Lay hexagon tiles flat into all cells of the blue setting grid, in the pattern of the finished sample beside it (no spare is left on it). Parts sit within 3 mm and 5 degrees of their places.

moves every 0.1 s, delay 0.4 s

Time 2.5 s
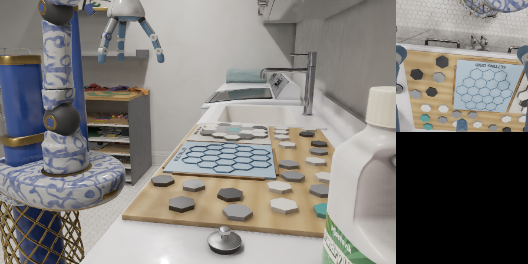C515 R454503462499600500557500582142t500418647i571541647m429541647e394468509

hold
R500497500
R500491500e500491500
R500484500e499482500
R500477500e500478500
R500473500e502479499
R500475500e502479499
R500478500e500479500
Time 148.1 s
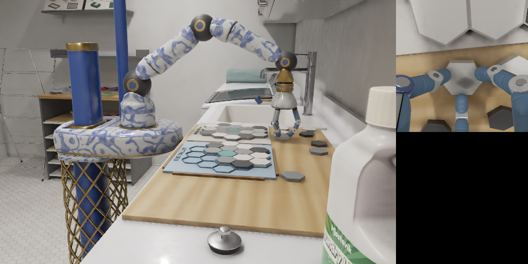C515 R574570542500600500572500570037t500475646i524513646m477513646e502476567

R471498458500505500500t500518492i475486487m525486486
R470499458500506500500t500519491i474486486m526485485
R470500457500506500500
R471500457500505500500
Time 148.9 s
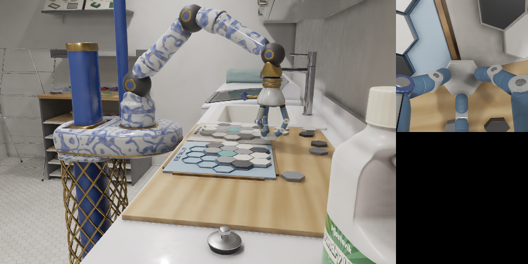C515 R554564513501600500582499558036t500475646i524513646m477513646e491469555

R471500457499505500500
R470499457500505500500
R470499457500506500500
R470500457499506501500
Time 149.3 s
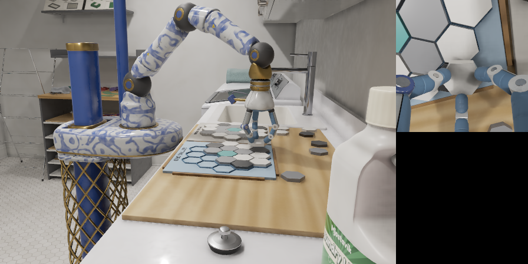C515 R541564495500600501586499551036t500475646i524513646m477513646e488470547

R471500459499505501500
R473500461499505500500
R476500465500505500500
R483502476500504500500
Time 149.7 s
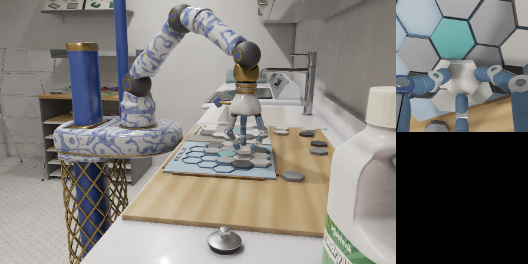C515 R527565476500600501590500543036t500475646i524513646m477513646e484473537

R490504486499504500500
R496502494
hold
R500500500
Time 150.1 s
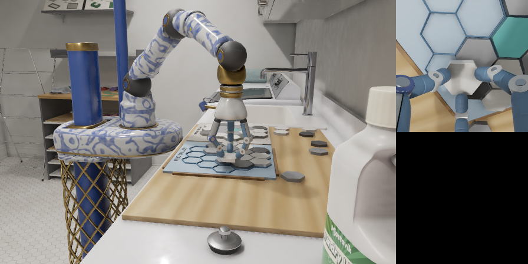C515 R516565460500600501593500537036t500475646i524513646m477513646e481478529

hold
R500500500
R499501500
R499504501
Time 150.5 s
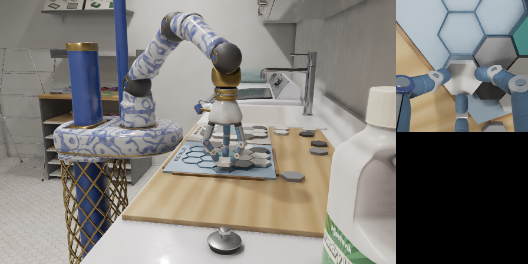C515 R514566458500600500594500534036t500475646i524513646m477513646e481479528

R499506501
R500507500
R500505500
R500503500m526486485
Rt500513494i481489490m519489490
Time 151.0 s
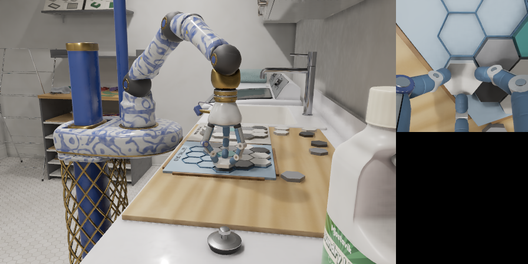C515 R514567458500600500594500534036t500475646i524513646m477513646e481479528

Rt500501499i494497497m506497497
Rt500493501i504503500m496503500
Rt500491501i505504500m494504500
Rt500492501i506505501m493505501
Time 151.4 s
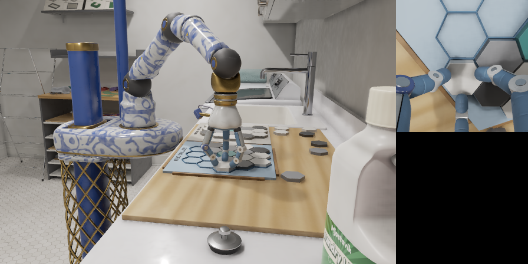C515 R514569458500600500594500534036t500475646i524513646m477513646e481480527

Rt500497501i503502501m496502501
Rm499501500
hold
Rm501500500
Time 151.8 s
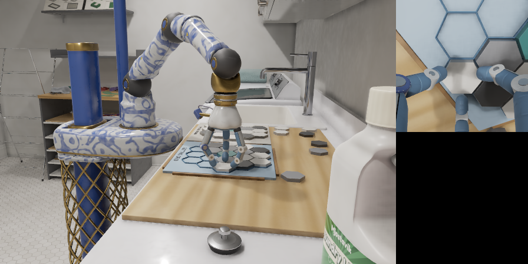C515 R514569458500600500594500534049t500467647i528516646m472516646e481480528

Rt500500499
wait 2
R500496500
R500491501501499499500
R503486505501496499500
R507483512500493500500
R514485523500490500500
R520490533500489500500
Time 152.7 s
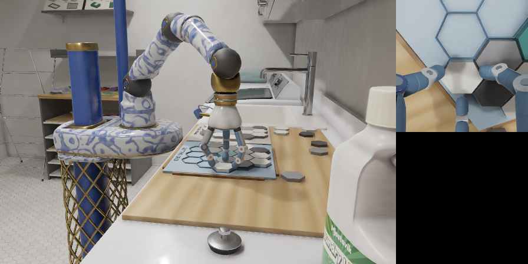C515 R514568458500600500594500534050t500467646i529517647m471517647e480479528

R524495540500488500500
R528498546500488500500e508487527
R529500547500488501500e509489526
R529500547500488501500e507491523
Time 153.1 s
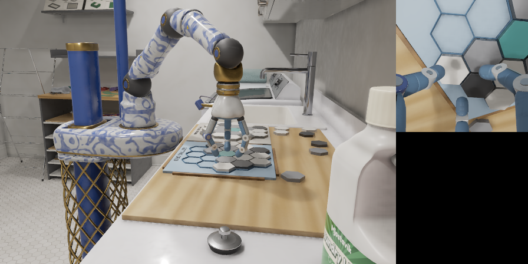C515 R519562465501600500589499545050t500467646i529517647m471517647e480473534

R528500547501488500500e506492522
R528499546501489500500
R529499546500488500500
R528500547500488500500
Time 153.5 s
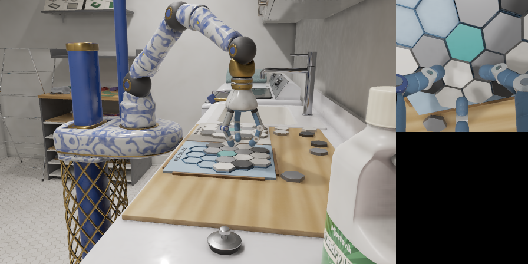C515 R531561484500600500580500561050t500467646i529517647m471517647e484468545

R528500547501488500500
R528500547501488500500
R529500547500488500500
R528500547500488499500
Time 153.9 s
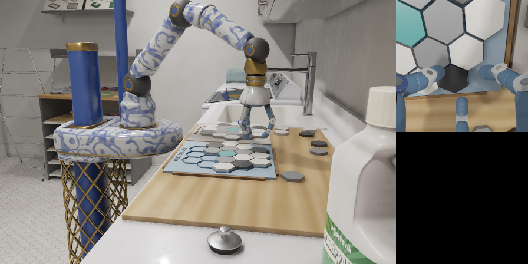C515 R544561504500600500567500574050t500467646i529517647m471517647e486466554

R528501547501488499500
R528502547501488500500
R529505547500488500500
R528507546500489500500
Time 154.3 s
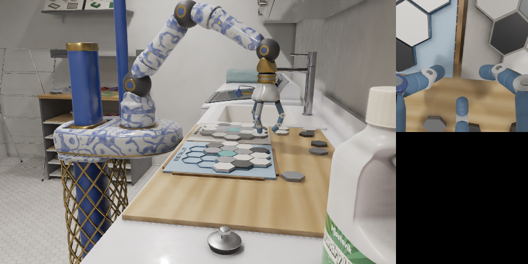C515 R556561525500600500553500585050t500467646i529517647m471517647e490466561

R526509542500488500500
R523510538500488499500
R516511527500490499500
R509510516501493499500
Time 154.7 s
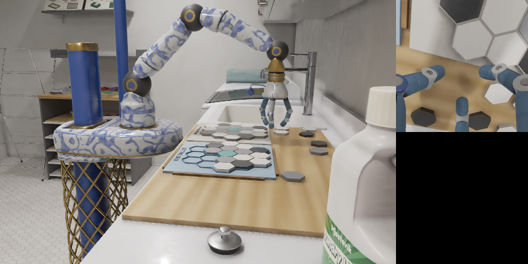C515 R569563545500600500537500593050t500467646i529517647m471517647e497471567

R504505507
R501502502500499500500
hold
hold
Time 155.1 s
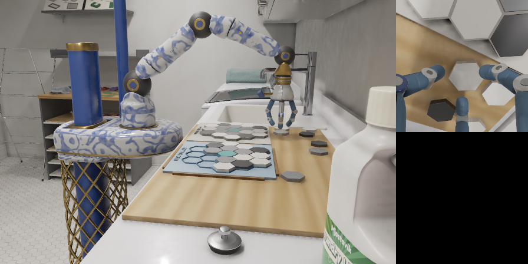C515 R577567559500600500522500598050t500467646i529517647m471517647e502476571

R500499499
hold
R500502499
R500506499
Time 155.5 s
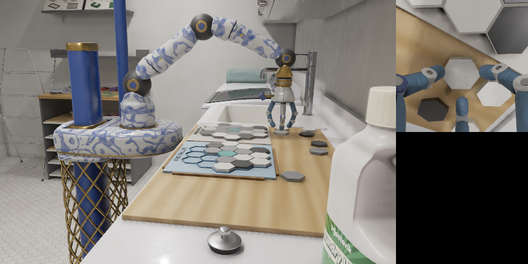C515 R578568560500600500520500598050t500467646i529517647m471517647e503476571

R500508499500499500500
R500508499
R500506500t500504500i496497500m504497500
R500504500
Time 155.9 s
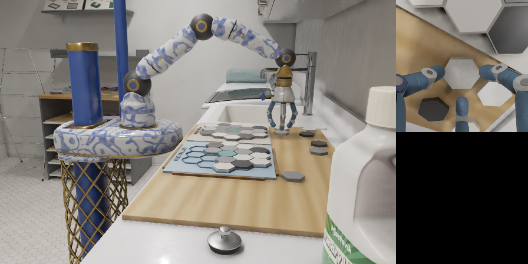C515 R578569560500600500520500598050t500467646i529517647m471517647e503477571

R500502500t500504500i495497500m504497500
R500501500t500504500i499500500m501500500
Rt500500501i498499499m501500499
R500500500t500505498i492495497m508496497
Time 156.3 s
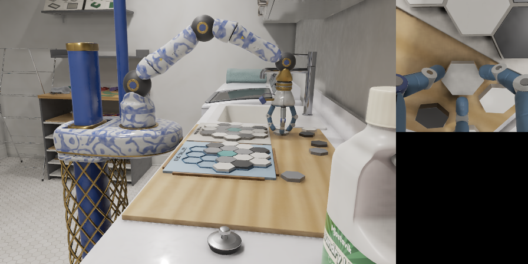C515 R578572560500600500519500598046t500469646i527516647m473516647e504478571

hold
Rt500505498i492496498m508495498
Rt500503499i492497498m508496498
Rt500504499i491496497m509496497
Ri490496497m510495497
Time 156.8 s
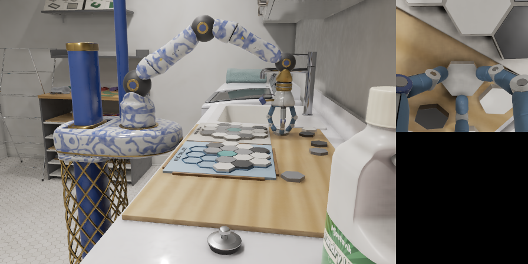C515 R578572560500600500519500598038t500474645i524513646m476513646e504478571

Rt500506498i489495496m511495496
Ri488495495m512494495
R500501500t500507498i487494495m513493495
R500500500t500508497i486493494m514493494
R500499500t500509497i485493494m515492494
R500498500t500510496i484492493m516492493
R500496500t500511496i482492492m518491492
R500494500
R498491497t500513495i480491491m520490491
R494486493t500514494i479490490m521489490
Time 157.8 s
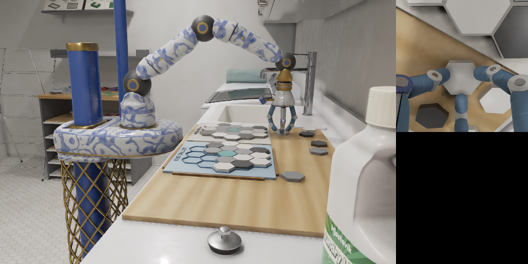C515 R578572560500600500519500598037t500474645i524512646m476512646e504477571

R487484485
R480488474t500515493i477489488m523488488
R474493465
R469497460t500517493i475488487m525487487e482485488
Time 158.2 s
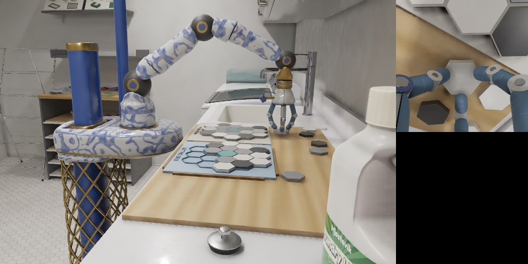C515 R578569559500600500519500598037t500474645i524512646m476512646e502475570

R466499457t500518492i474487486m526486486
R466499457
R467500457
R467500456
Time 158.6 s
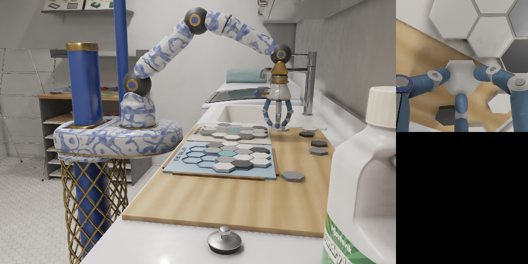C515 R568564547500600500519500598037t500474645i524512646m476513646e494469565

R467499457
R466500457500499500500
R466500458
R467500458
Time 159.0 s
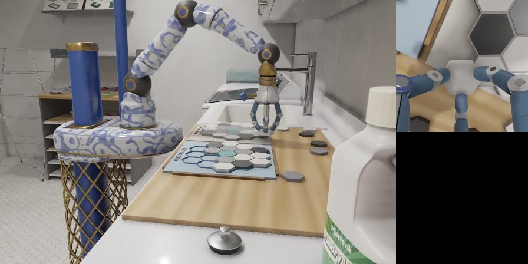C515 R553564528500600500519499598036t500474645i524512646m476513646e486464558

R467499457499500501500
R467500457
R466500457
R466500457
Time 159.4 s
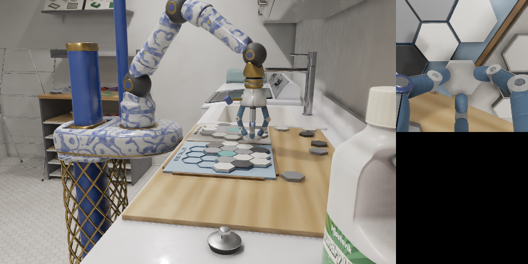C515 R538564510501600501518499598036t500474645i524512646m476513646e480462551

R467499458
R466500457
R468500459
R470500463
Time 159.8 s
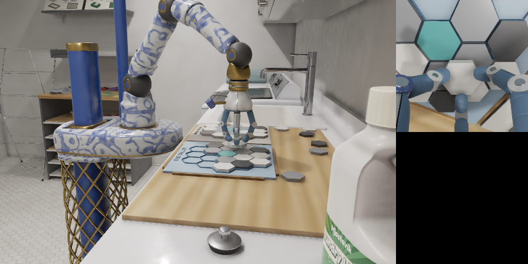C515 R524564492500600500518499598036t500475645i524512646m476513646e474463543

R477501471
R485503481500499500500
R492503490
R497502496499500500500e503501500
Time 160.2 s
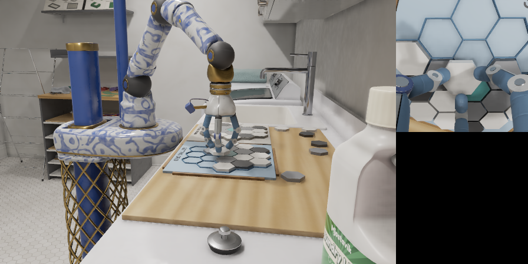C515 R509565474500600501518499598036t500475645i524512646m476513646e470466535

hold
hold
hold
R500501501
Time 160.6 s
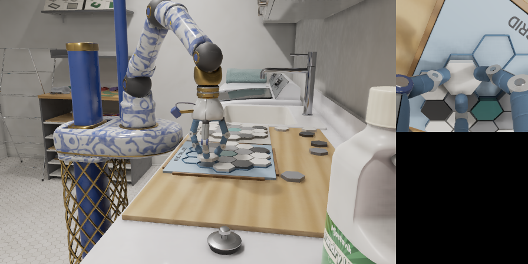C515 R503566467500600501517499599036t500475645i524512646m476513646e469468532

R500503502
R500505502
R500507501
R500506500
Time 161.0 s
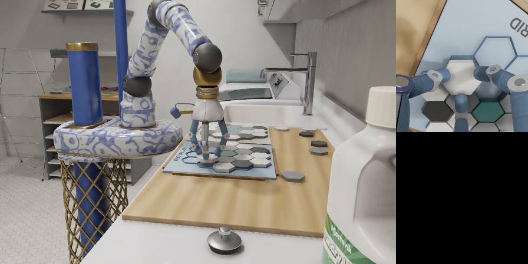C515 R503566467500600500517500598036t500475645i524512646m476513646e470468532

R500503500m526486485
R500501500500501500500t500512495i481490490m519490490
Rt500501499i494498497m506498497
Rt500494501i504504500m496503500
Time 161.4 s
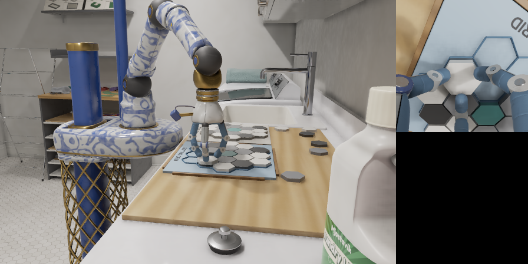C515 R504568467500600500517500598036t500475645i524512646m476513646e470469532

Rt500492501i505505500m495504500
Ri506506501m493505501
Ri504503501m496503501
Rt500499500i501501500m499501500
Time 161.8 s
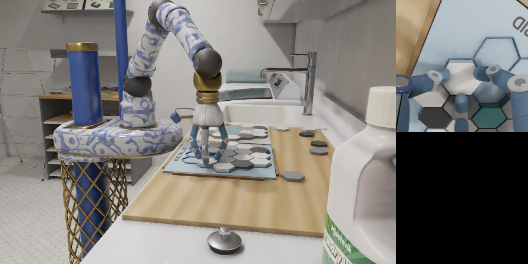C515 R504569467500600500518500598037t500474645i524512646m476512646e470469531

hold
Ri500499500
hold
hold
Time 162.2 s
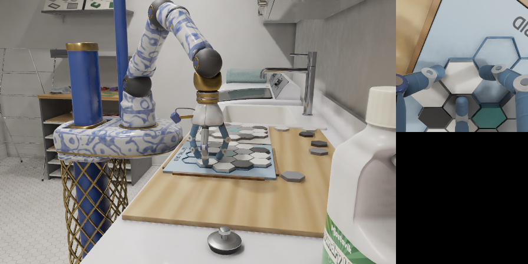C515 R504569467500600500518500598051t500467646i529517646m471517646e470469531

R500495500
R500490501
R503486506
R508484512
R516486522
R523491532500501500500
R529496540
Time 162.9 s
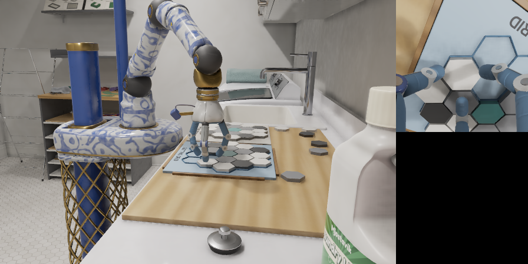C515 R504565468500600500518500598051t500467646i529516646m471517646e469467533

R531499544501501500500
R532499546501501500500
R532499545
R533500546500501500500
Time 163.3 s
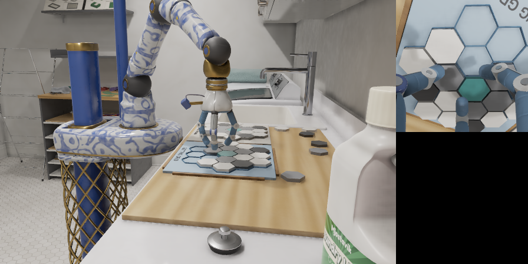C515 R513561481500600500519500598051t500467646i529516646m471517646e471463541

R532500545500502500500
R533500546
R532500546501501500500
R532500546
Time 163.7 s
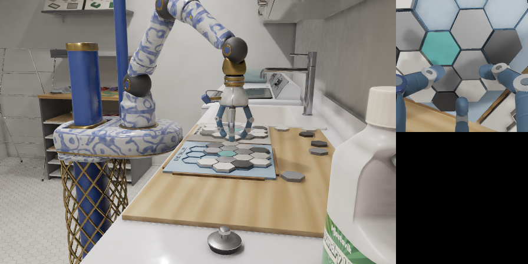C515 R528561500500600500520500598051t500467646i529516646m471517646e475460550

R532500545501501500500
R533499545
R533499546
R532500545500501499500e517507519
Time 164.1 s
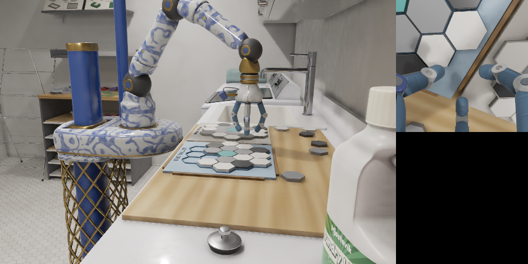C515 R542561520500600500522500597051t500467646i529516646m471517646e480460557

R532500546
R532501546501501500500
R532502546501501500500
R532505545
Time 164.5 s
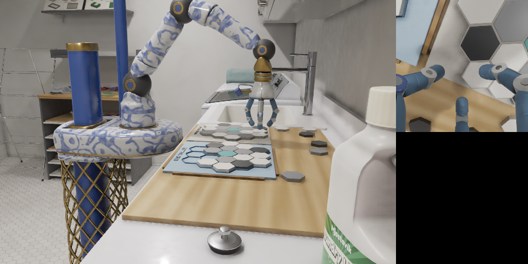C515 R556561539500600500524500597051t500467646i529516646m471517646e487463564

R531508545500501499500
R529509541
R526510536500501500500
R518511526
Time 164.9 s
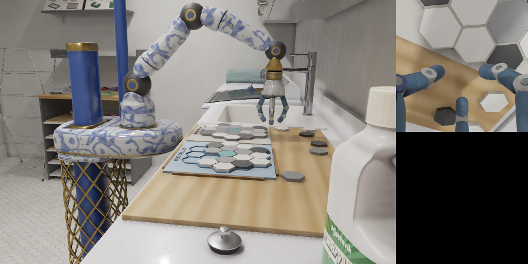C515 R571562559499600500525500597050t500467646i529516646m471517646e496469571

R511510516
R505505507
hold
hold
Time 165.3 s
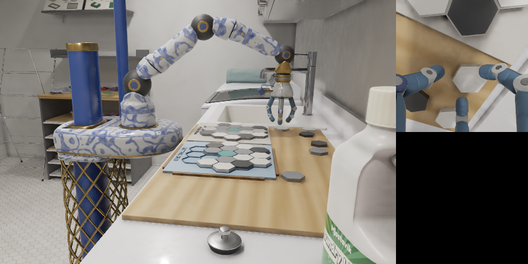C515 R582567574499600500526501596050t500467646i529516646m471517646e505478578

R499500499
hold
R500504500500501499500
R500508500
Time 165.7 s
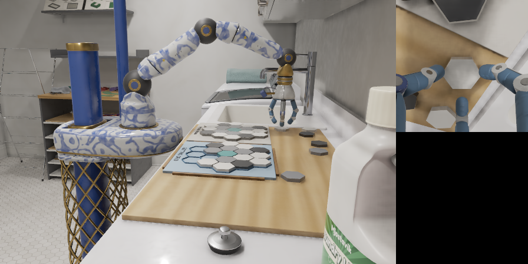C515 R583568576499600500526500596050t500467646i529516646m471517646e506479578

R500508500
R500507500t500502500i498499500m502499500
R500506500t500504500i496498500m504498500
R500504500t500504500i496498500
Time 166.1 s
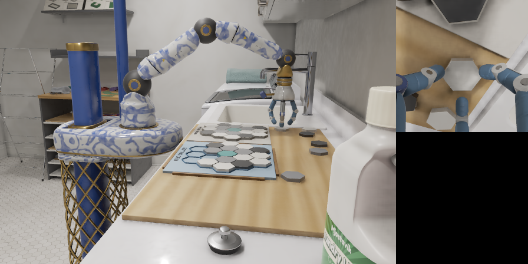C515 R583570576500600500527500596050t500467646i529516646m471517646e506479578

Rt500504500i496498500m504498500
Ri496498499m504498499
R500500500t500505499i493496498m507496498
R500499500i493496497
